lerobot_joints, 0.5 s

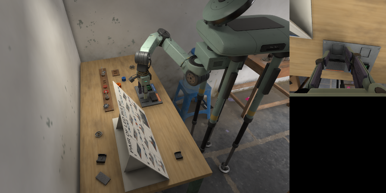R joints 64 111 -70 127 -61 93 53, 569 37 945, 0 0 -100, 25 -97 0, 45. Torso joints 598. Base. Camera 649 887 1657, -8 -75 -65, -99 12 -3
{"j1.pos": 63.8, "j2.pos": 111.1, "j3.pos": -69.6, "j4.pos": 126.7, "j5.pos": -61.1, "j6.pos": 92.6, "j7.pos": 52.7, "grip.pos": 37, "t1.pos": 598.0, "forward.pos": 0.0, "left.pos": 0.0, "turn_left.pos": 0.0}

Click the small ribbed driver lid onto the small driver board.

{"j1.pos": 63.8, "j2.pos": 111.1, "j3.pos": -69.6, "j4.pos": 126.7, "j5.pos": -61.0, "j6.pos": 92.6, "j7.pos": 52.8, "grip.pos": 37, "t1.pos": 598.0, "forward.pos": 136.5, "left.pos": -22.0, "turn_left.pos": 4.5}
